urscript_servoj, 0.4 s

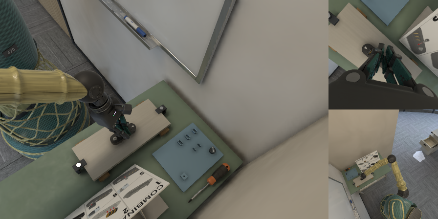R joints 134 23 43 111 99 46 72, 757 -46 888, 39 4 -92, 9 -100 -1, 8. Torso joints 479. Base. Camera 971 -269 1595, -17 46 -87, 87 49 10
servoj([2.3396, 0.3976, 0.7549, 1.9420, 1.7192, 0.8068, 1.2587])
rq_move(237)
set_torso([0.479])
set_base([0.000, 0.000, 0.0000])

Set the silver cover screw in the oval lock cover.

servoj([2.3342, 0.3964, 0.7508, 1.9440, 1.7123, 0.8021, 1.2643])
rq_move(255)
set_base([0.000, 0.000, -0.0001])
